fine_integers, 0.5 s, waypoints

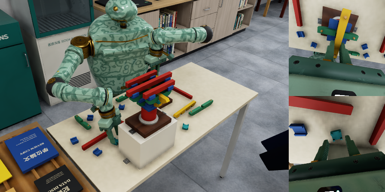R 646 -226 841, 17 17 -97, -70 72 1, 45. L 413 73 970, -1 0 -100, 31 -95 -1, 15. Base. Camera 1439 -468 1642, -74 35 -57, 41 91 3
64619,-22645,84124,-10949,27020,1426,4490,41339,7251,96986,-30982,-4914,112,1491,0,0,0

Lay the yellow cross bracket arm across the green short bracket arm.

64486,-22535,81599,-10954,27032,1433,4490,41178,7171,94361,-31028,-5161,83,0,16,6,-5
